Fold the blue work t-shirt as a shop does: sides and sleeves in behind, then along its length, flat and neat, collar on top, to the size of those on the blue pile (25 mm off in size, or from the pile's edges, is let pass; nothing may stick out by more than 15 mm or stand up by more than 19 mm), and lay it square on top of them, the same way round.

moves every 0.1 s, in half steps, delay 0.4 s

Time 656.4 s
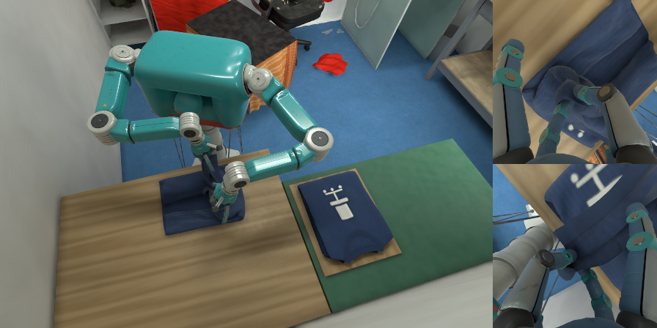C560 R460740399516598505408517464000t500494622i576500622m500508621r425500622e378691397 L474745347467594491411466471000t500507621i575500622m500494622r416500618e558694380

R460506492500498500500 L465506493502500490500
R462508491 L465506493500498490500
R463510493 L467506493500498490500
R463512493 L467508493502500490500
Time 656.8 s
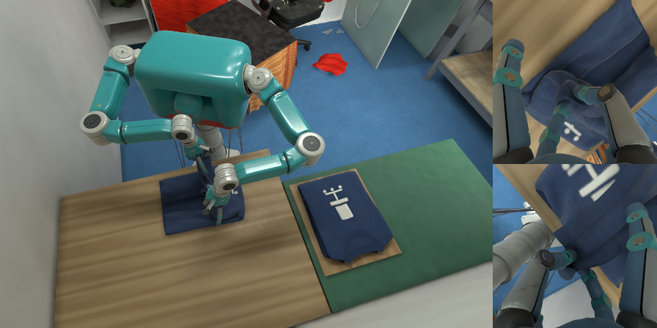C560 R453741397517598505408517464000t500494622i576500622m500508621r425500622e373692397 L469746345472596492409471470000t500507621i575500622m500494622r416500618e552695376

R465512493 L467508493502500490500
R465514493 L467512495502500490500
R465516493 L467512495502500488500
R465520495 L467514493502500488500
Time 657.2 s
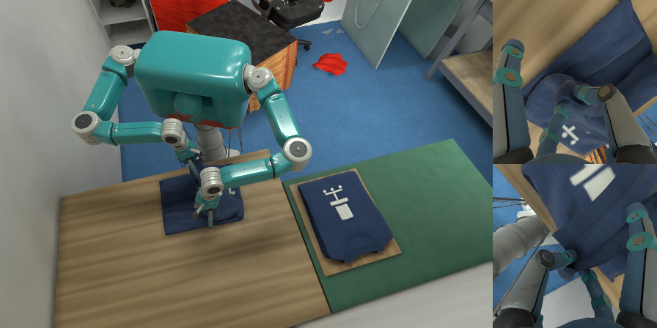C560 R445744395517598505408517464000t500494622i576500622m500508621r425500622e365693398 L461748343480598494407479469000t500507621i575500622m500494622r416500618e541696372

R465522495500502500500 L467516493502502488500
R465524495 L469520495504502487500
R467526495 L469522495504500485500
R469530495 L469524497502500486500
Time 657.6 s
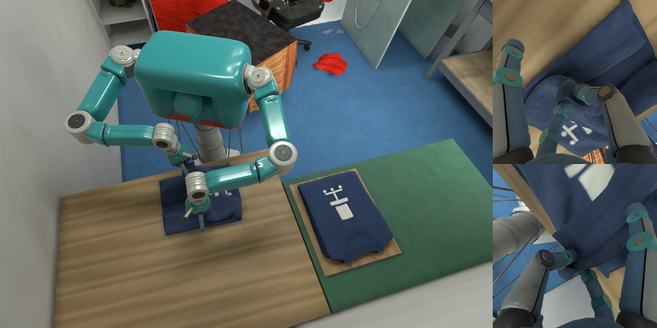C560 R437748393517598505408517464000t500494622i576500622m500508621r425500622e357695401 L454752342488599497406488469000t500507621i575500622m500493622r416500618e529696369

R471532496500502502500 L473524496502502488500
R475532498 L475524496502502490500
R477532497 L479526497502502488500
R479532497500502500500 L481528497502502488500
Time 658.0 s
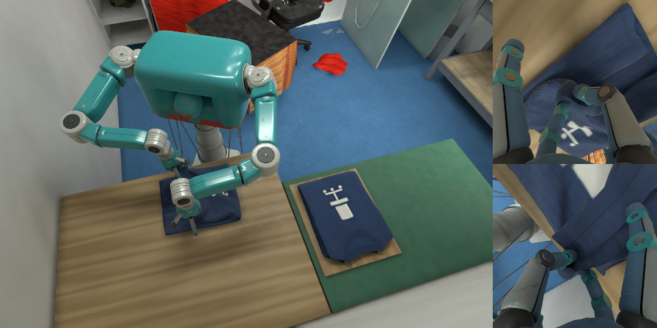C560 R429754392517598505408517464000t500494622i576500622m500508621r425500622e350698404 L447757340499600500405499469000t500506621i575500622m500493622r416500618e516697367

R484532498 L481526497502502490500
R488530500 L486524498501500492500
R490526500 L490522500501500494500
R492522499500502500500 L494518499501502494500
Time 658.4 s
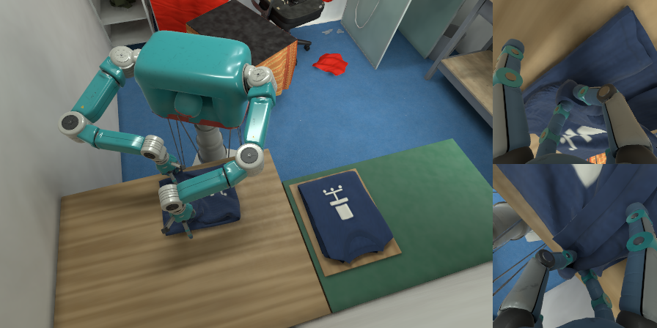C560 R424762390516599505408517466000t500494622i576500622m500508621r425500622e346702406 L442763339508600503405509471000t500506621i575500622m500493622r416500618e504699369

R494518501 L496512501
R496510503 L496506501500500498500
R498504502 L498504500500500498500
hold
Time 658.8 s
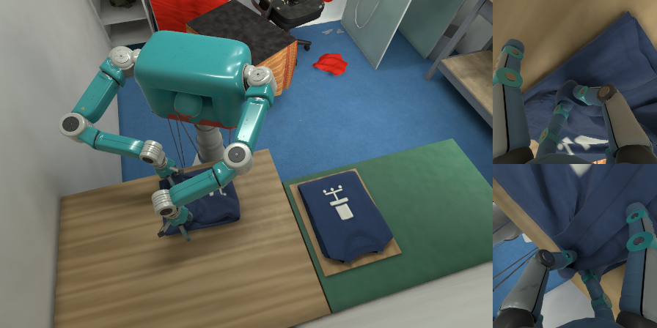C560 R421769390516599505407517466000t500494622i576500622m500508621r425500622e344706408 L439769339514599505405515471000t500506621i575500622m500493622r416500618e494702371

R500500502
hold
hold
hold
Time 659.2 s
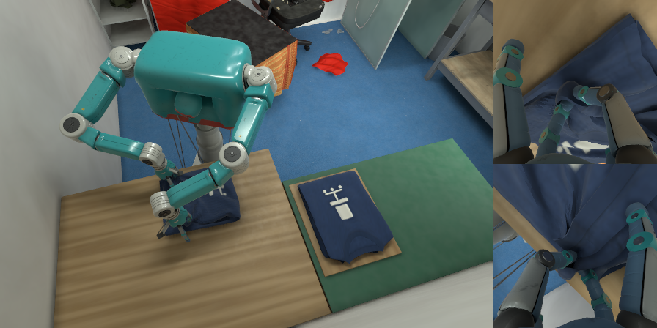C560 R420771390516599505407517467000t500494622i576500622m500508621r425500622e343708409 L438771339517599505406517472000t500506621i575500622m500493622r416500618e490703373

hold
hold
hold
hold
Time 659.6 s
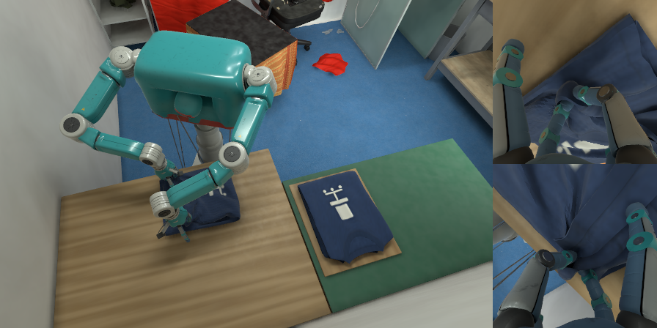C560 R420771390516599505407517467000t500494622i576500622m500508621r425500622e343708409 L438771339517599505406517472000t500506621i575500622m500493622r416500618e490703373

hold
R500498502500498500500 L500496500
R500496500 L500496498
R500496498500498500500 L499494496
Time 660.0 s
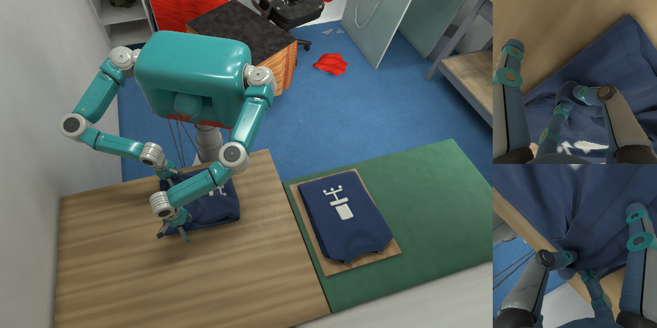C560 R420771390516599505407517467000t500494622i576500622m500508621r425500622e343708409 L438771339516599505406517472000t500506621i575500622m500493622r416500618e490703373

R500496498500496500500 L501494494
R500494498 L501494494
R502494498500498498500 L499496496
L500496498
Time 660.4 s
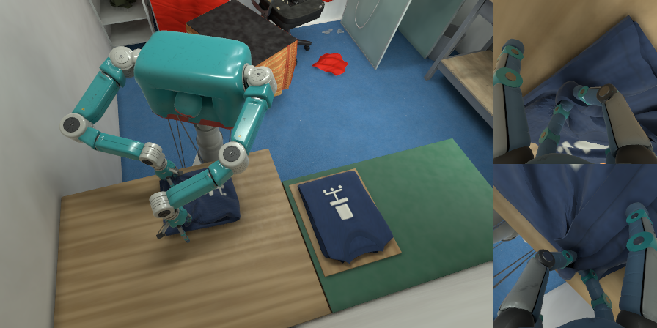C560 R420771390516599505407517466000t500494622i576500622m500508621r425500622e343708409 L438771338516599505406517472000t500506621i575500622m500493622r416500618e490703373

R500498502500498500500
hold
hold
Rt500528475m500465465 Lt500474478m500538460
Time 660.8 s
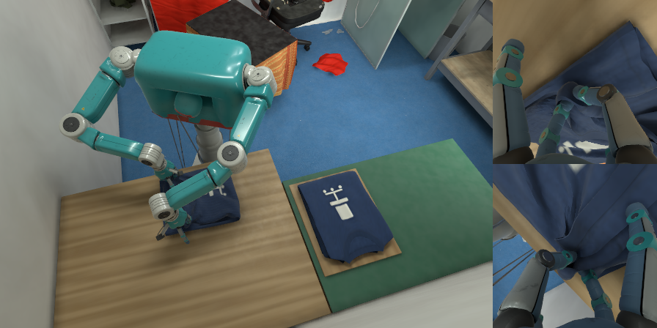C560 R420770389517598505408518464000t500494622i576500622m500508621r425500622e343707409 L438771337516599505406517472000t500506621i575500622m500493622r416500618e489703373

R498498500498500502500t500518484i505500497m500474478r494500497 L500496502500500502500t500484486i506500497m500528474r496500497
R498498500499500506500t500496497i512500493m500498496r488500494 L500496502499500504500t500504498i514500492m500502494r493500495
R500496502499500506500t500480501i518500488m500518502r480500487 L500496502499498506500t500520502i514500492m500481501r488500491
R500496500497500507500t500477502i516500489m500523504r485500489 L500496500499498508500t500523503i511500493m500476502
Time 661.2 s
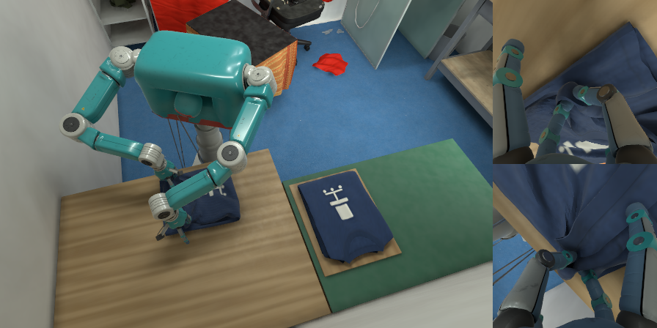C560 R420770389517598505409518463000t500494622i576500622m500508621r425500622e343707409 L438771337516599505406517472000t500506621i575500622m500493622r416500618e489703373

R498496500495500509500t500478502i511500492m500524504 L498496502497500509500t500519503i509500493m500474504
R498496500497500509500t500491501m500511502r497500497 L500496502497500509500t500507501i507500494m500487501r497500497
R500496500497498509500t500499500m500503500r498500498 L500496502497498509500m500497500r497500497
R498496500497498509500t500503500m500499500r498500498 L500496502497498509500t500499500r497500497
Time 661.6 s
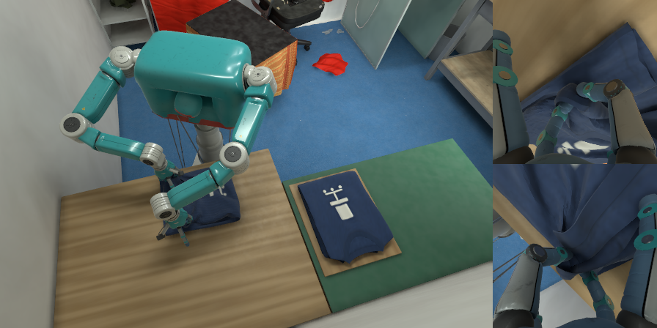C560 R420770389513599504408514463017t500483622i589500614m500514620r410500614e344706408 L438770337513599504405514471017t500517621i588500615m500487621r409500613e491703373

R498494500497500509500r498500498 L498496502497500509500r497500497
R498496502497500509500 L498496502499500508500
R500496502497500509500 L498496502499498506500r497500497
R500496500 L498496502499498504500
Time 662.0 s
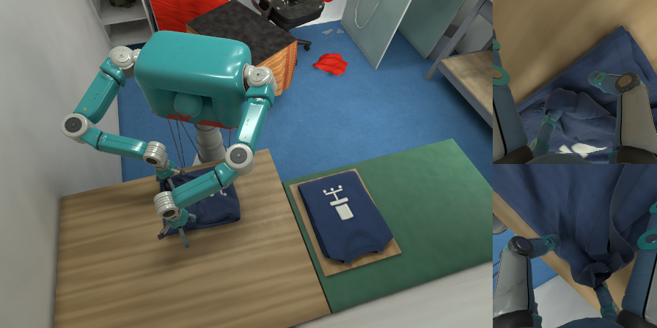C560 R419770388507600502408507462046t500470623i597500608m500529623r409500613e346705407 L438770337507600502405507470046t500529623i595500609m500470623r407500611e495703371

R500496500498500502500 L500496502498500502500
R498498502
hold
hold
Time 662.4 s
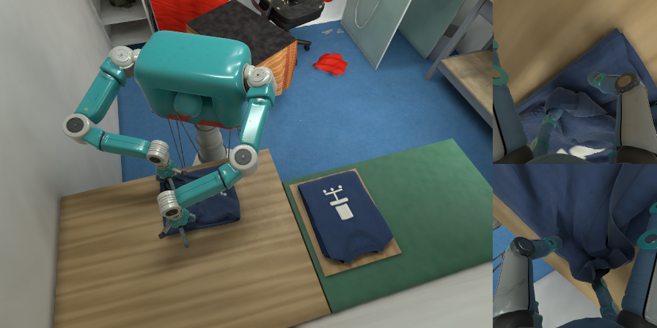C560 R419770388500600500407501462044t500471623i597500608m500529623r410500614e349704405 L437770337501600501405501469044t500529623i596500609m500471623r407500611e499703370

hold
R500496500500500502500 L500498502500500502500
R498496500 L498498502499502504500
R494498501497502505500 L498498500499504506500
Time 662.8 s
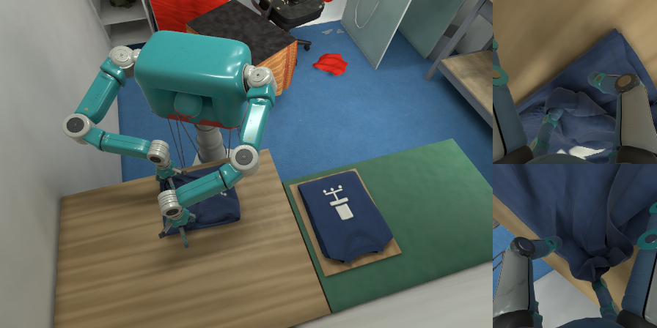C560 R419770388500600500407500462044t500471623i597500608m500529623r410500614e349703405 L437770337501600500405501470044t500529623i596500609m500471623r407500611e500703370

R492498499497504509500 L496498503497506507500
R490496498498506510500 L492498503495508509500
R488496498496508511500 L492498501496508511500
R486496498494508511500 L490498501496508513500
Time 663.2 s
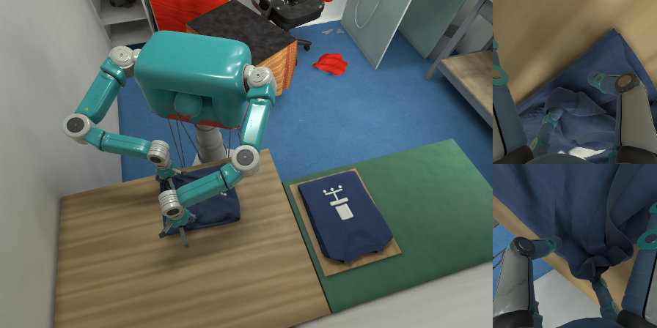C560 R418770388499600500407499462044t500471623i597500608m500529623r410500614e349703405 L437770336499600500404499471044t500529623i596500609m500471623r407500611e500704370

R486496498496506513500 L488498502496510513500
R485496496496506513500 L488498502496510513500
R485498496496506511500 L488498502496508511500
R483498496497506509500 L486500500497506509500
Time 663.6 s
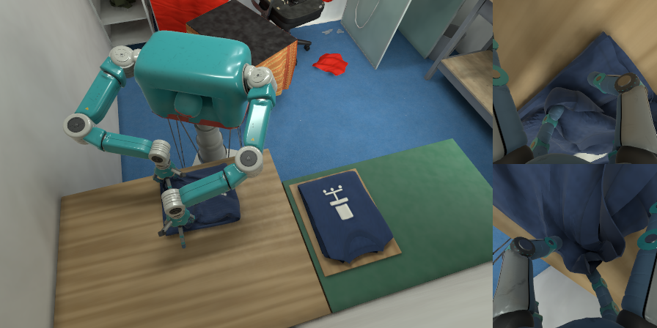C560 R415770387491600497406490467044t500471623i597500608m500529623r410500614e351702404 L435770336491600497403491476044t500529623i596500609m500471623r407500611e503704370

R482498499497504507500 L484500500497506507500
R481498497497504505500 L482498501497506507500
R481498497497504505500 L480498501497504507500
R481500497497504507500 L480498499497504507500
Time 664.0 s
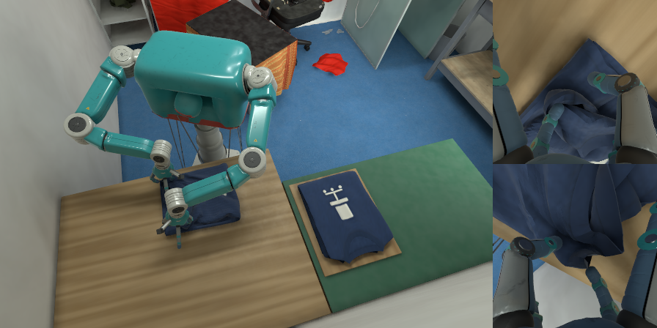C560 R412770386482598495406481472044t500471623i597500608m500529623r410500614e352701403 L432771336483598495403482483044t500529623i596500609m500471623r407500611e506706370

R481500497497504507500 L480498499497506505500
R481498495497504507500 L480498499497506505500
R481498497497504505500 L478498499497504507500
R481500497499502504500 L479498497
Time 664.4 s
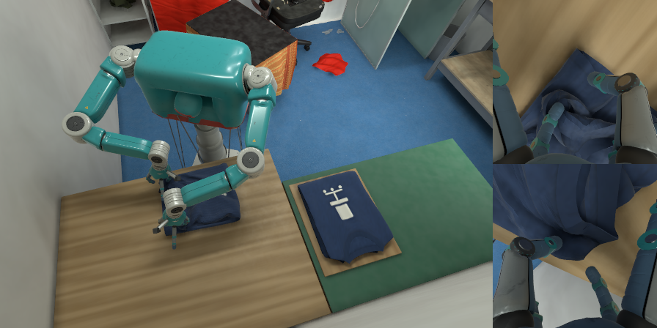C560 R408770385478597493406477476044t500471623i597500608m500529623r410500614e351700404 L428771336478597494404477487044t500529623i596500609m500471623r407500611e504707370

R481500497 L479498497498502502500
R481500497 L479496497498502502500
R481500497 L478498499
R481500497498500502500 L479498497498500502500
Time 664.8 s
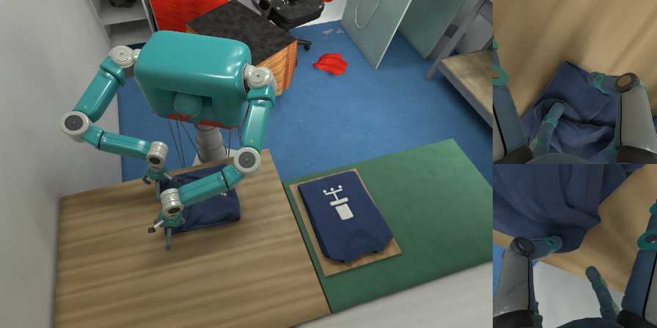C560 R403770384474596492406473479044t500471623i597500608m500529623r410500614e349699404 L423771335474596493404473491044t500529623i596500609m500471623r407500611e502708371

R479498497 L477498495
R479498497 L479498495
R481500497 L477498497
R483500496500500502500 L479498497498502502500
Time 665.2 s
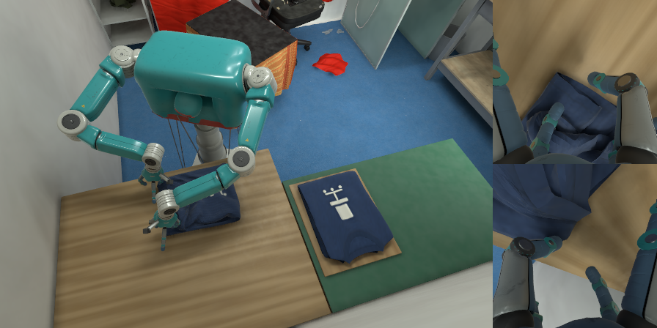C560 R399771383473596492406472479044t500471623i597500608m500529623r410500614e347699405 L418772334472596492404472492044t500529623i596500609m500471623r407500611e497708372

R483498496 L481498497
R483498496498500502500 L481498497
R483498496 L481496497
R486498498 L485496496
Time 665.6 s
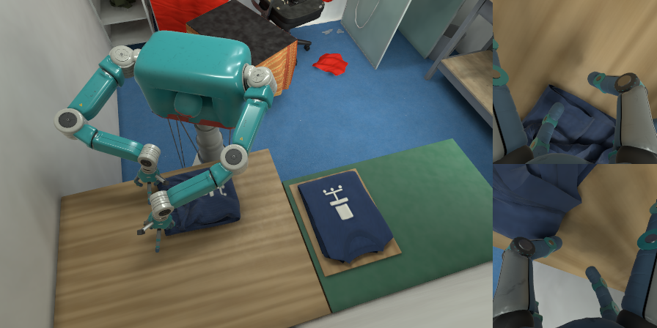C560 R395771382472596492407471479044t500471623i597500608m500529623r410500614e344698407 L413772333472596492405471492044t500529623i596500609m500471623r407500611e490708374

R488496498 L487496496
R488492498 L487490496
R488486498502500498500 L486484498
R490482500 L490480500500500498500
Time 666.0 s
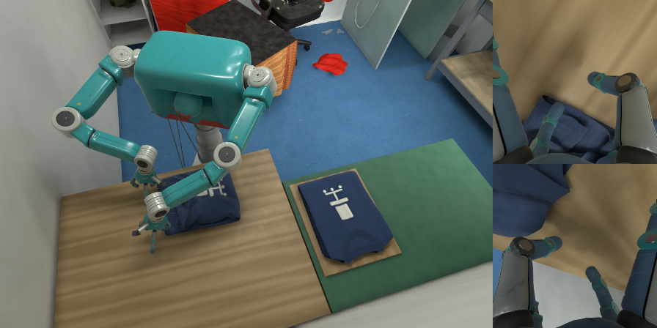C560 R391772381471595491407469479044t500471623i597500608m500529623r410500614e342697408 L409772332471595492405470493044t500529623i596500609m500471623r407500611e484707376

R492478499500500498500 L492478499499500496500
R494478499500500498500 L492478499
R494482499 L494482501500500498500
R496488501502500498500 L498486498
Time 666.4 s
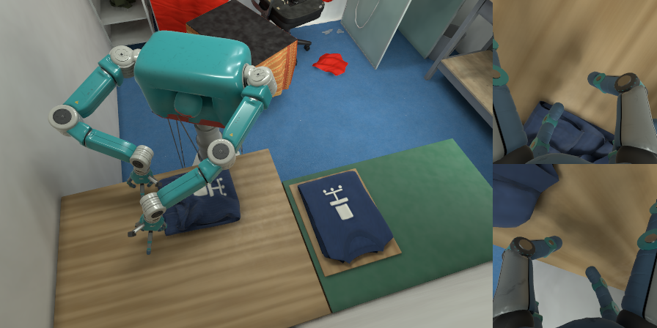C560 R388770380472596492407470479044t500471623i597500608m500529623r410500614e339696409 L406770331471595492405470493044t500529623i596500609m500471623r407500611e479706379

R498492502 L498490498
hold
hold
hold
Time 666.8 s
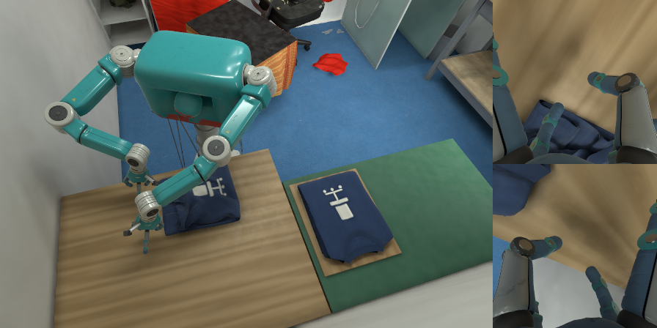C560 R386766379473596492406472479044t500471623i597500608m500529623r410500614e337694410 L405767331473596492404472493044t500529623i596500609m500471623r407500611e475703380

L502496502502498500500t500502500m500498500
L506492501502496498500
L510488502502492498500
L518486501503488495500
L524484500505484493500
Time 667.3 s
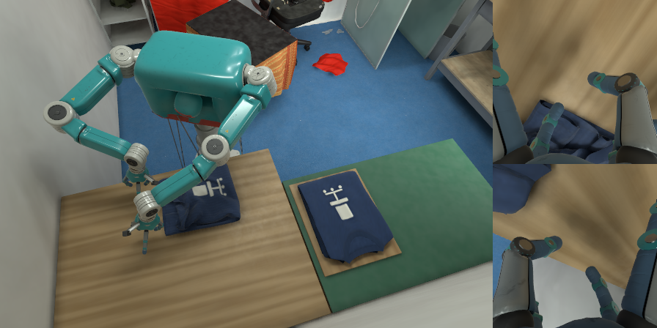C560 R386766379473596492406472479044t500471623i597500608m500529623r410500614e336693410 L405766331473596492404472493044t500529623i596500609m500471623r407500611e474703381

L525480502505480493500
L529480504505476493500
L533480503507476493500
L533480503507476493500
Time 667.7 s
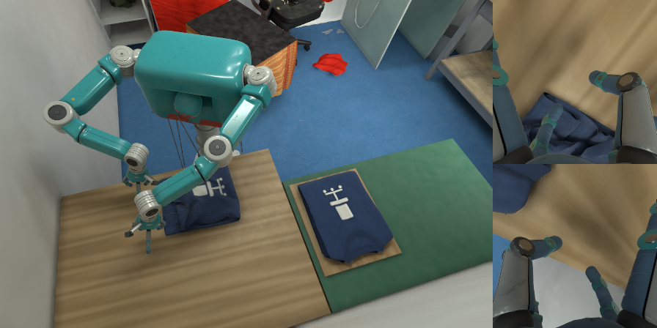C560 R386766379473596492406472479044t500471623i597500608m500529623r410500614e336693410 L408764330476597493404475485048t500531623i596500609m500469623r407500611e476702379

L531482507507476493500
L534486509507476493500
L534490511507476493500
L533494515507472493500
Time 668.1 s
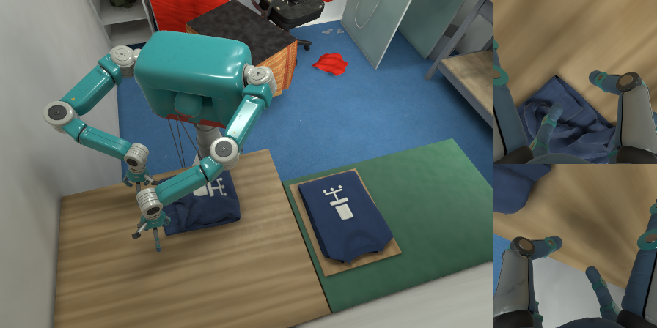C560 R386766379473596492406472479044t500471623i597500608m500529623r410500614e336693410 L414760331483598494407482468048t500531623i596500609m500469623r407500611e482700375

L533496517505470495500
L535498519505466495500
L539498520505462495500
L540498522504462497500
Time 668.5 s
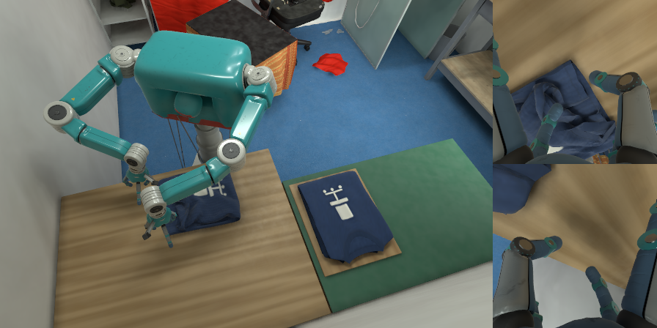C560 R386766379473596492406472479044t500471623i597500608m500529623r410500614e336693410 L422758333489599496414488450048t500531623i596500609m500469623r407500611e488698373

L542496522504462497500
L542498524503462495500
L540498524503462495500
L540496522504462497500
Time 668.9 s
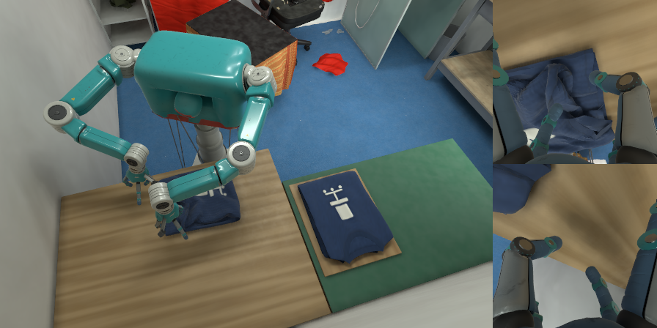C560 R386766379473596492406472479044t500471623i597500608m500529623r410500614e336693410 L430758336493600497431493428048t500531623i596500609m500469623r407500611e497698370

L539496520504462497500
L537498521503462495500e532508499
L535498519503462495500e533510501
L531498518504466497500
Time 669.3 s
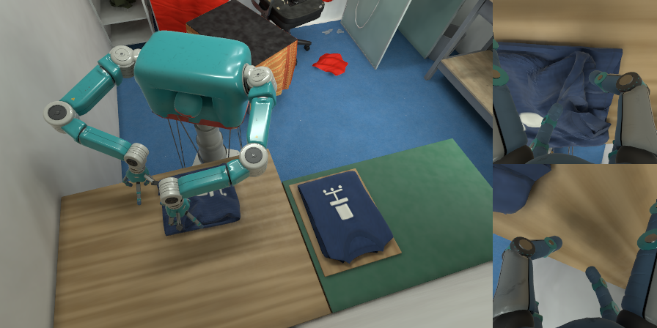C560 R386766379473596492406472479044t500471623i597500608m500529623r410500614e336693410 L440758342497600498457497410048t500531623i596500609m500469623r407500611e509698368

L529498518502468500500
L525500518500470500500
L523504519500474500500
L521506519500474500500
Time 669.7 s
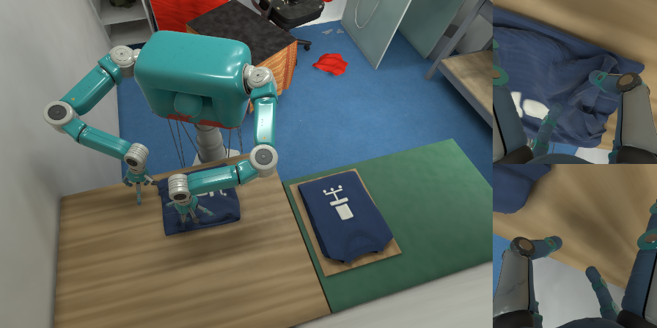C560 R386766379473596492406472479044t500471623i597500608m500529623r410500614e336693410 L447758345500600500481500402048t500531623i596500609m500469623r407500611e515700368

L521508519502474500500
L519510517502476500500
L515510518500476500500
L513508516500480500500
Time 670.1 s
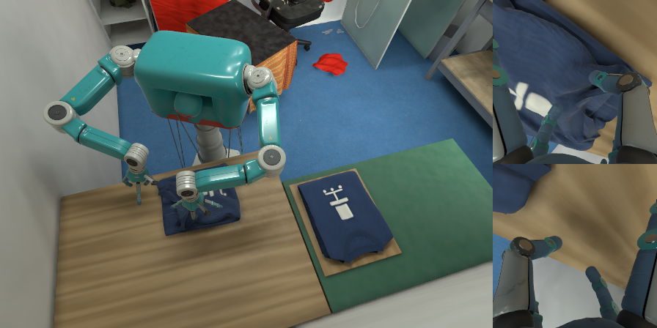C560 R386766379473596492406472479044t500471623i597500608m500529623r410500614e336693410 L452759349500600500503500400048t500531623i596500609m500469623r407500611e521701368

L510506513500484500500
L505504507500490500500
L503502506500494500500
hold
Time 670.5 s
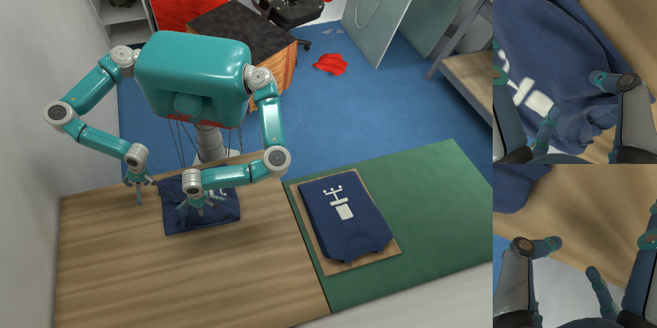C560 R386766379473596492406472479044t500471623i597500608m500529623r410500614e336693410 L456762353500600500522500402048t500531623i596500609m500469623r407500611e526703369

hold
hold
L500500502
L498502502500498500500
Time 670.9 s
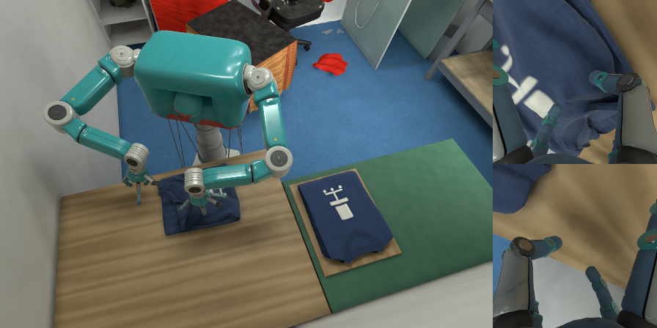C560 R386766379473596492406472479044t500471623i597500608m500529623r410500614e336693410 L457763354500600500529500404048t500531623i596500609m500469623r407500611e527704370

L496508503
L494512503498496502500
L492518503499494504500
L490520503499494504500
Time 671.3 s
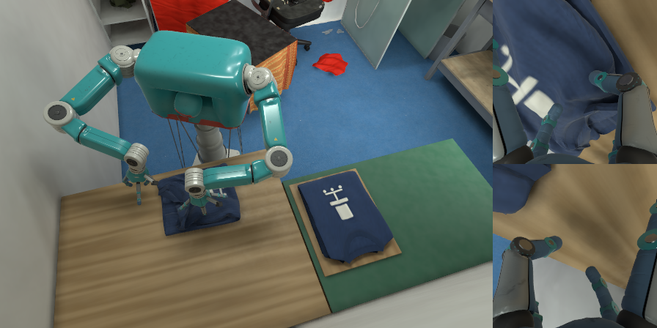C560 R386766379473596492406472479044t500471623i597500608m500529623r410500614e336693410 L457763354500600500529500404048t500531623i596500609m500469623r407500611e527705370

L490518501499492504500
L488516500497492505500
L486514500497494507500
L486510500499494504500
